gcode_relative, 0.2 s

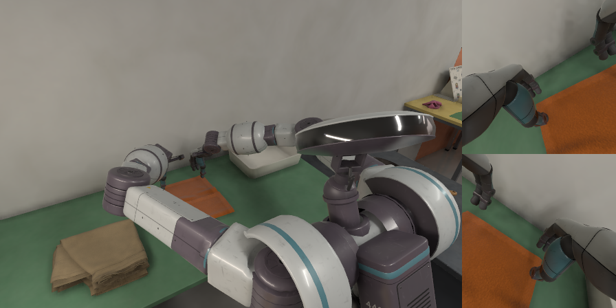R 988 -46 58, 0 0 -100, 100 4 0, 56, tips 21 20 153, 30 96 154, 6 96 155. L 994 164 58, -1 0 -100, -100 -3 1, 56, tips 21 -20 154, 30 -96 155, 6 -97 155. Base. Camera -187 492 962, 72 -45 -53, -51 -86 3

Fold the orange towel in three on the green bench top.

T1 G91 G1 X1.3 Y-1.0 Z-0.5 A0.0 B0.0 C0.0 S55.9
T2 G91 G1 X0.0 Y0.0 Z0.0 A0.0 B0.0 C0.0 S55.9
